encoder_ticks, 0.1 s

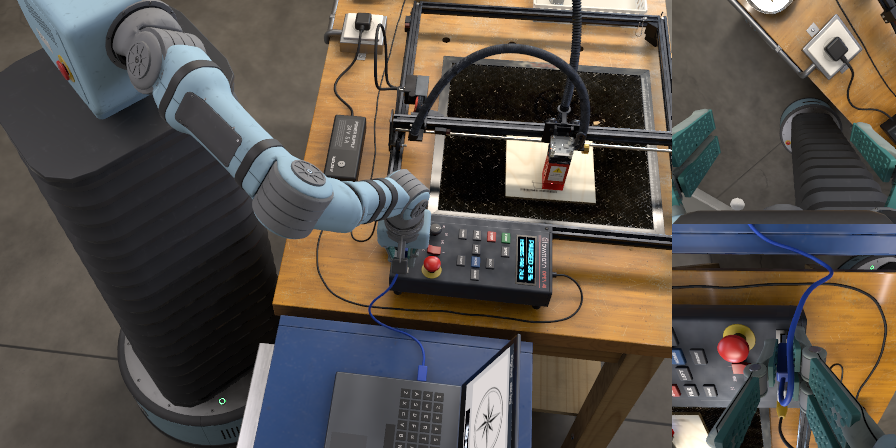R joints -39 87 97 89 -46 -41, 257 -477 962, 10 9 -99, -71 70 -1, 11. L joints 68 0 46 0 -115 0, 546 219 1128, 1 -1 -100, 0 -100 1, 120. Torso joints 496. Camera -250 -1058 2184, 31 48 -82, 80 -60 -5
1607,3041,3148,3056,1525,1581,11,2827,2049,2574,2048,743,2048,120,496

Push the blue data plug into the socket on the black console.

1678,2978,3128,3022,1447,1555,0,2840,2043,2545,2044,757,2051,120,495
